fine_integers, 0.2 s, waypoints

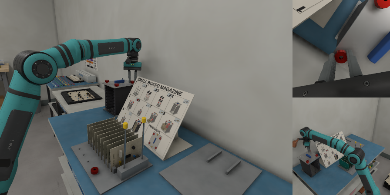R 864 41 219, 0 0 -100, -64 77 0, 24. Base. Camera 120 -718 463, 72 61 -32, 66 -75 4
86383,4135,21855,10694,-29512,-50,2423,0,0,0

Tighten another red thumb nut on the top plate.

86256,4138,21833,10088,-29711,-55,3923,-3,0,1
